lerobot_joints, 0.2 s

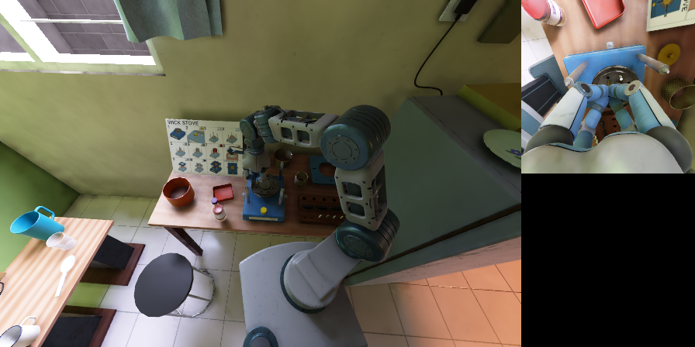R joints 67 -103 23 97 0 60 103, 453 80 171, 0 0 -100, 38 -93 0, 0, tips 0 -8 157, 10 0 157, 0 11 158, -9 0 157. Torso joints 482. Base. Head -11 52. Camera 13 149 770, 60 -12 -79, -19 -98 0
{"j1.pos": 67.2, "j2.pos": -102.7, "j3.pos": 23.2, "j4.pos": 96.6, "j5.pos": 0.3, "j6.pos": 60.1, "j7.pos": 102.9, "grip.pos": 0, "thumb_x.pos": 0.0, "thumb_y.pos": -8.2, "thumb_z.pos": 157.1, "index_x.pos": 9.6, "index_y.pos": 0.0, "index_z.pos": 157.2, "middle_x.pos": 0.0, "middle_y.pos": 10.6, "middle_z.pos": 157.6, "ring_x.pos": -9.3, "ring_y.pos": 0.0, "ring_z.pos": 157.2, "t1.pos": 482.4, "forward.pos": 0.0, "left.pos": 0.0, "turn_left.pos": 0.0, "pan.pos": -11.0, "tilt.pos": 52.3}

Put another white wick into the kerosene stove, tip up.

{"j1.pos": 67.2, "j2.pos": -102.7, "j3.pos": 23.2, "j4.pos": 96.8, "j5.pos": 0.3, "j6.pos": 59.9, "j7.pos": 102.9, "grip.pos": 0, "thumb_x.pos": 0.0, "thumb_y.pos": 4.8, "thumb_z.pos": 149.1, "index_x.pos": -12.4, "index_y.pos": 1.0, "index_z.pos": 142.1, "middle_x.pos": 1.0, "middle_y.pos": -13.4, "middle_z.pos": 141.6, "ring_x.pos": 11.7, "ring_y.pos": 2.0, "ring_z.pos": 143.3, "t1.pos": 482.4, "forward.pos": 0.0, "left.pos": 0.0, "turn_left.pos": 0.0, "pan.pos": -10.9, "tilt.pos": 52.2}
